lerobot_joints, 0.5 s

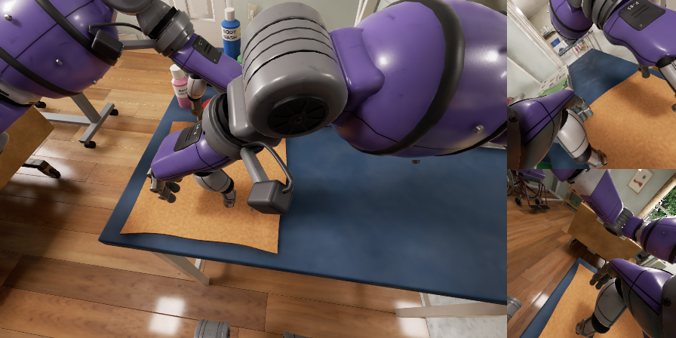R joints 117 21 -81 127 76 -65 18, 333 109 63, 0 0 -100, 2 100 0, 70, tips 15 4 124, 21 89 125, 4 89 125, -12 90 122. L joints 99 45 -51 104 99 -83 -39, 493 106 65, 0 0 -100, 2 100 0, 69, tips 15 -4 124, 21 -89 125, 4 -89 125, -13 -90 121. Torso joints 265. Base. Head 8 56. Camera 198 10 354, 55 8 -83, 14 -99 0
{"right_j1.pos": 117.2, "right_j2.pos": 20.9, "right_j3.pos": -80.5, "right_j4.pos": 127.3, "right_j5.pos": 75.9, "right_j6.pos": -64.7, "right_j7.pos": 17.9, "right_grip.pos": 73, "right_thumb_x.pos": 15.3, "right_thumb_y.pos": 4.2, "right_thumb_z.pos": 124.0, "right_index_x.pos": 21.3, "right_index_y.pos": 89.2, "right_index_z.pos": 125.2, "right_middle_x.pos": 3.9, "right_middle_y.pos": 89.2, "right_middle_z.pos": 125.1, "right_ring_x.pos": -12.4, "right_ring_y.pos": 89.6, "right_ring_z.pos": 121.8, "left_j1.pos": 98.8, "left_j2.pos": 45.0, "left_j3.pos": -51.3, "left_j4.pos": 103.6, "left_j5.pos": 98.8, "left_j6.pos": -83.0, "left_j7.pos": -38.7, "left_grip.pos": 72, "left_thumb_x.pos": 15.0, "left_thumb_y.pos": -4.5, "left_thumb_z.pos": 124.2, "left_index_x.pos": 21.0, "left_index_y.pos": -88.5, "left_index_z.pos": 125.0, "left_middle_x.pos": 4.0, "left_middle_y.pos": -89.4, "left_middle_z.pos": 125.3, "left_ring_x.pos": -12.9, "left_ring_y.pos": -89.6, "left_ring_z.pos": 121.3, "t1.pos": 265.0, "forward.pos": 0.0, "left.pos": 0.0, "turn_left.pos": 0.0, "pan.pos": 7.9, "tilt.pos": 56.0}

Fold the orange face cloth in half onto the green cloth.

{"right_j1.pos": 112.6, "right_j2.pos": 21.3, "right_j3.pos": -84.3, "right_j4.pos": 126.7, "right_j5.pos": 70.2, "right_j6.pos": -62.5, "right_j7.pos": 16.9, "right_grip.pos": 73, "right_thumb_x.pos": 15.4, "right_thumb_y.pos": 4.1, "right_thumb_z.pos": 124.0, "right_index_x.pos": 21.2, "right_index_y.pos": 89.4, "right_index_z.pos": 125.2, "right_middle_x.pos": 3.9, "right_middle_y.pos": 89.4, "right_middle_z.pos": 125.1, "right_ring_x.pos": -12.4, "right_ring_y.pos": 89.8, "right_ring_z.pos": 121.8, "left_j1.pos": 94.2, "left_j2.pos": 45.5, "left_j3.pos": -52.2, "left_j4.pos": 103.8, "left_j5.pos": 96.0, "left_j6.pos": -79.7, "left_j7.pos": -41.5, "left_grip.pos": 73, "left_thumb_x.pos": 15.0, "left_thumb_y.pos": -4.3, "left_thumb_z.pos": 124.2, "left_index_x.pos": 21.0, "left_index_y.pos": -88.7, "left_index_z.pos": 125.0, "left_middle_x.pos": 4.1, "left_middle_y.pos": -89.6, "left_middle_z.pos": 125.3, "left_ring_x.pos": -12.9, "left_ring_y.pos": -89.3, "left_ring_z.pos": 121.7, "t1.pos": 265.0, "forward.pos": 0.1, "left.pos": 0.0, "turn_left.pos": 0.0, "pan.pos": 7.9, "tilt.pos": 55.9}
